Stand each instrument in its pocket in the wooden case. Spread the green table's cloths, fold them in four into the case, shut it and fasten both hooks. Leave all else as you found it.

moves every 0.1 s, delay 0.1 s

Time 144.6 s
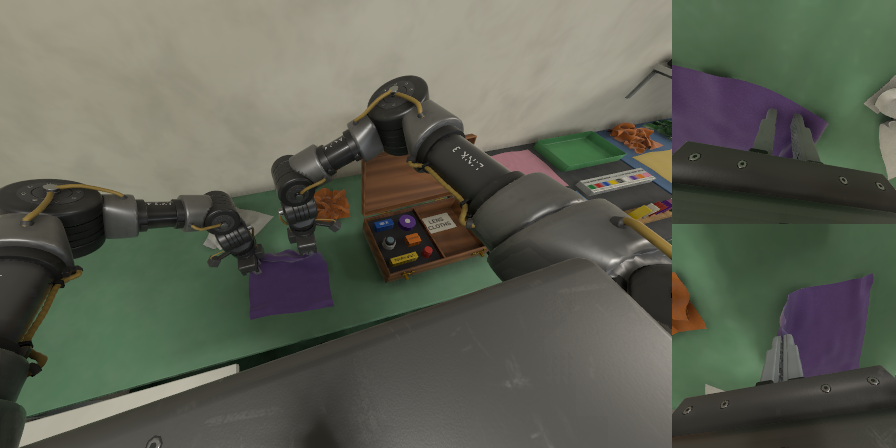C556 R475652332501600499521499402002e525552346 L431673327500600500472500596020e389566302

L501501490
L502501489500500500500
L502502489
L502502489
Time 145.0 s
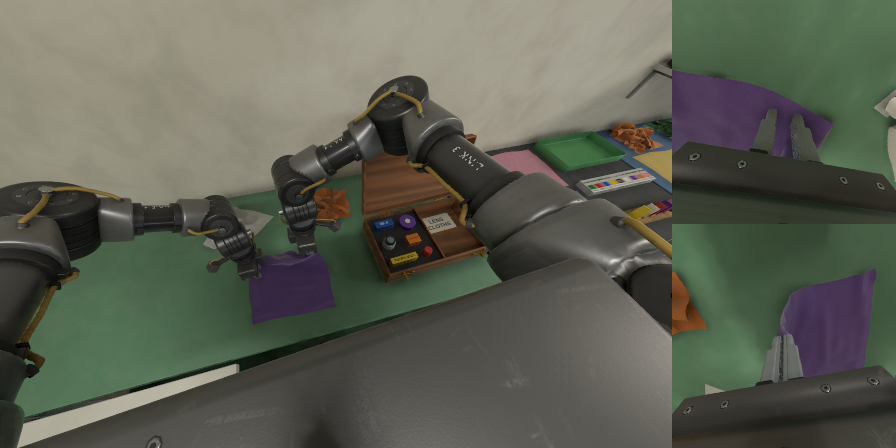C556 R475652332501600499521499402002e525552346 L431673323500600500472500596020e388567301

L501501488
L501501488
L502502489
L502502489
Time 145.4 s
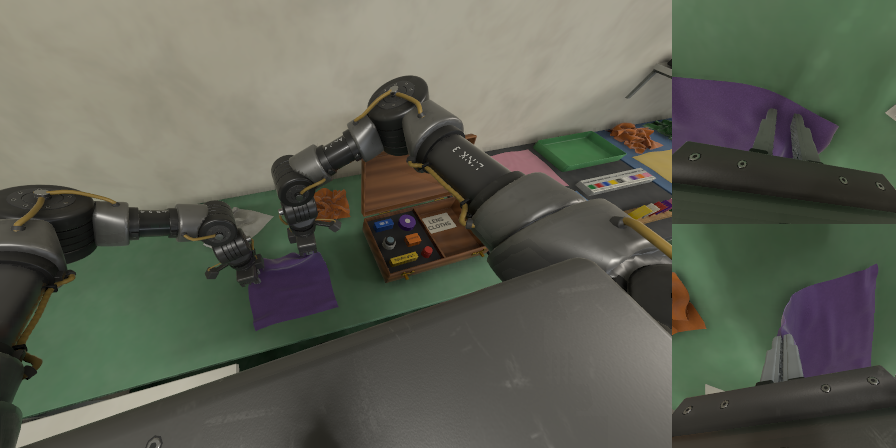C556 R475652332501600499521499402002e525552346 L432673318500600500472499596020e386567300

L502501489
L501501491
L500502493
L500502495
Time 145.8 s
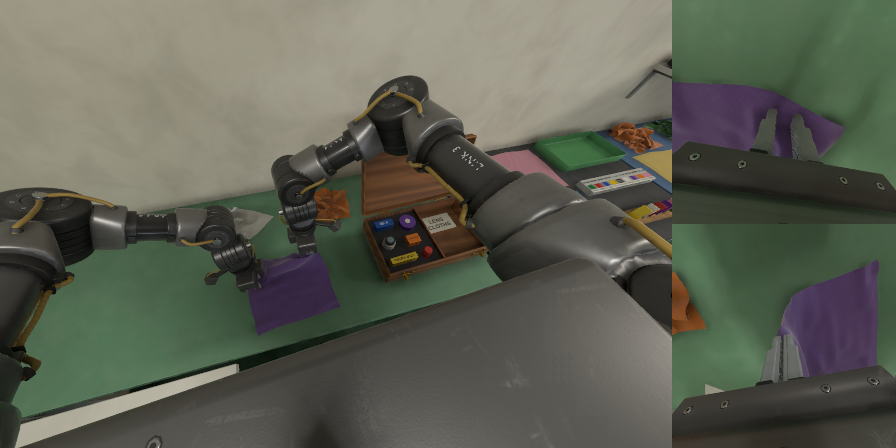C556 R475652332501600499521499402002e525552346 L433673315500600500472500596020e385568299

L500501496
L500501497
hold
hold
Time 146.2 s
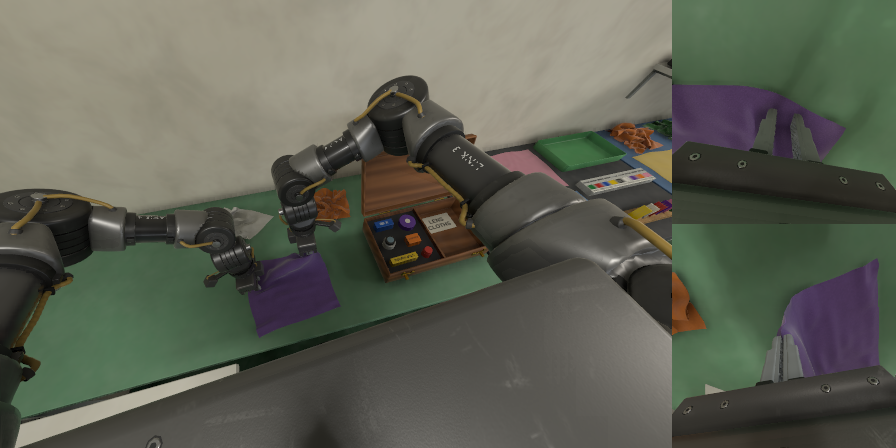C556 R475652332501600499521499402002e525552346 L433673313500600500472500596020e385568299

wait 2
L500492501500500500512
L499485504500501500500
L497483515500505500500
L496487525499510500500
